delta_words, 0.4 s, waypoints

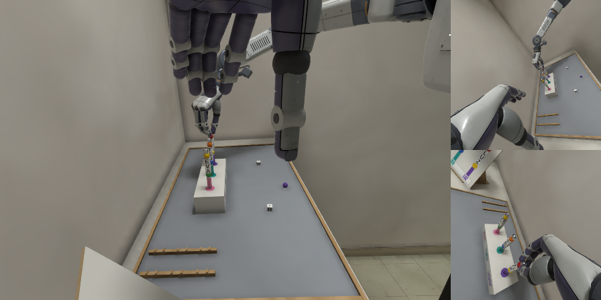R -62 222 688, 0 100 0, -73 0 -68, 3, tips 16 39 124, 24 59 126, 6 55 125, -10 40 64, -21 39 57. L 16 45 198, -11 97 23, 39 26 -88, 96, tips 15 12 123, 21 -106 124, 4 -106 125, -13 -107 122, -28 -104 102. Base. Camera 408, -3 39 92, 100 7 0

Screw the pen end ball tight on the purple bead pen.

R right 1 near 1 cw 20 close 3t500511496i498493498m500495498r500500496l501501497 L right 0 B500500500
